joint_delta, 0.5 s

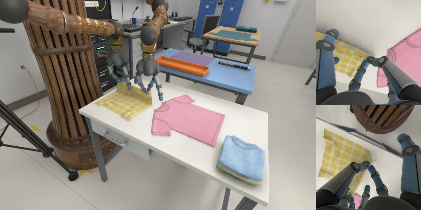R joints 2 53 -110 97 50 -78 14, 354 182 784, 0 0 -100, -4 100 0, 0, tips 0 -7 180, 116 0 177, -1 11 180, -116 0 177. L joints 66 52 -114 103 47 -80 -39, 543 260 785, 0 0 -100, -4 100 0, 0, tips 0 6 179, 116 0 177, 0 -10 180, -116 0 177. Torso joints 478. Base. Camera 1191 -205 1231, -63 53 -57, 61 79 6

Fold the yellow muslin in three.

R462487510459494517503501t500530480i499500500m500460470r500500500 L527500477487494525479500t500474482i500500500m500539469r500500500 B500500500
